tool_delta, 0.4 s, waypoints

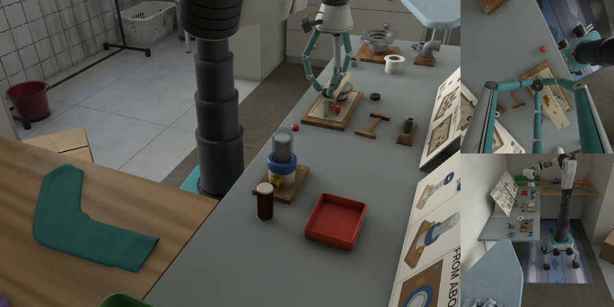R 212 462 945, 0 100 0, -5 0 100, 27, tips 0 -19 198, 17 9 199, -17 11 199. Base. Camera 1377, -3 56 83, 100 5 0

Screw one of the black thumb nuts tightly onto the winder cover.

R499501500500500381508t500496501i503502500m497501500
